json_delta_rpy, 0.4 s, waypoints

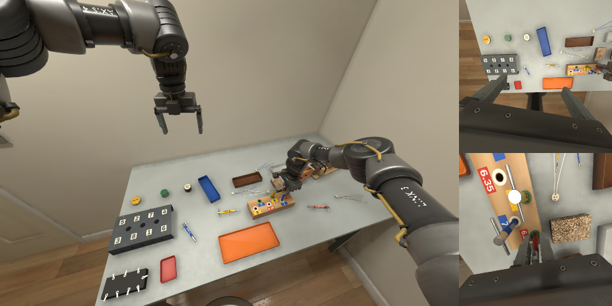R 618 -314 69, 0 0 -100, 96 28 0, 17. L 587 148 476, 0 0 -100, 0 -100 0, 110. Base. Camera 136 -2 758, 76 -2 -65, -2 -100 0

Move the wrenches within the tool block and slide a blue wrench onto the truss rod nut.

{"right": {"position": {"x": -0.2, "y": -0.3, "z": 64.7}, "rotation": {"roll": 0.0, "pitch": 0.2, "yaw": 0.0}}, "left": {"position": {"x": -0.6, "y": 0.1, "z": 0.4}}}
